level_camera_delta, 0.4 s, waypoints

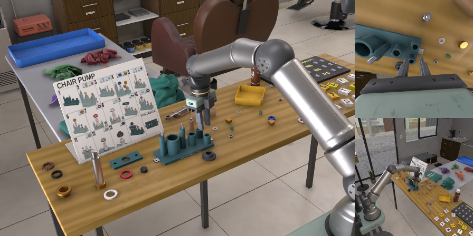R 48 782 1275, 6 100 -6, 67 0 74, 27. Base. Camera 861, -3 51 86, 100 6 0

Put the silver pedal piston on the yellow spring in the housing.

R468483566521483527502 B500500500
